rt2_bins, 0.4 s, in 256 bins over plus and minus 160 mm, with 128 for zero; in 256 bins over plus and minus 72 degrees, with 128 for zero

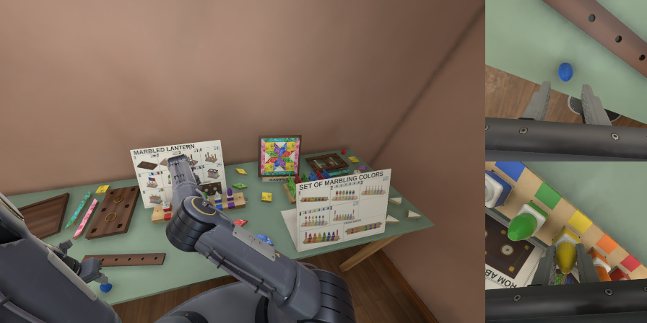R 541 125 90, 0 0 -100, -68 73 0, 24. L 271 430 78, 0 -1 -100, 31 -95 1, 40. Base. Camera 55 -15 734, 72 -16 -67, -21 -98 0

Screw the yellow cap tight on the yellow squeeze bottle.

0 128 128 128 127 128 124 212 128 128 128 128 128 128 163 128 128 128
